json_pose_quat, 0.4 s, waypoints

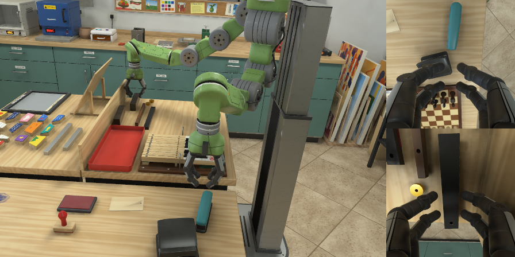R 627 -332 57, -1 0 -100, 100 5 -1, 37, tips 19 -28 147, 18 25 146, -18 24 146, -18 -26 147. L 264 584 172, 0 0 -100, -100 10 0, 18, tips 19 17 147, 18 -17 146, -18 -17 146, -18 17 146. Base. Camera 303 1294 677, 0 -90 -45, -100 -2 6
{"right": {"position": [0.627, -0.332, 0.057], "rotation": [0.002, -0.689, -0.725, 0.002], "gripper": 0.037, "thumb": [0.019, -0.028, 0.147], "index": [0.018, 0.025, 0.146], "middle": [-0.018, 0.024, 0.146], "ring": [-0.018, -0.026, 0.147]}, "left": {"position": [0.264, 0.584, 0.172], "rotation": [0.001, 0.672, -0.740, 0.000], "gripper": 0.018, "thumb": [0.019, 0.017, 0.147], "index": [0.018, -0.017, 0.146], "middle": [-0.018, -0.017, 0.146], "ring": [-0.018, 0.017, 0.146]}, "base": [0.000, 0.000, 0.000]}

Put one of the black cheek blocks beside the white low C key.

{"right": {"position": [0.627, -0.332, 0.043], "gripper": 0.030, "thumb": [0.019, -0.022, 0.146], "index": [0.018, 0.022, 0.146], "middle": [-0.018, 0.021, 0.146], "ring": [-0.018, -0.022, 0.147]}, "left": {"thumb": [0.019, 0.018, 0.146], "index": [0.018, -0.018, 0.146], "ring": [-0.018, 0.018, 0.146]}}
